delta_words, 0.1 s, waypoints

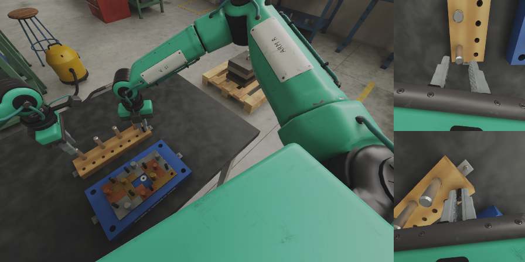R -214 521 415, -2 100 0, 98 2 18, 9. L -408 462 290, 0 100 0, 51 0 -86, 34. Base. Camera 570, 0 79 61, 100 0 0

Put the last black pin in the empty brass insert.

R right 0 tipaway 0 close 9 L right 0 cw 1 B500500499
